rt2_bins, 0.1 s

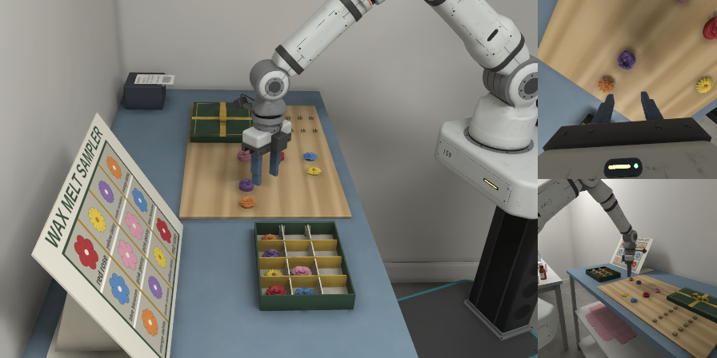R 653 -76 72, 0 0 -100, -90 -43 0, 48. Base. Camera 1107 925 721, -36 -78 -51, -92 40 4

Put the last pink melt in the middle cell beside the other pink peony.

0 125 110 128 128 128 128 144 128 128 128
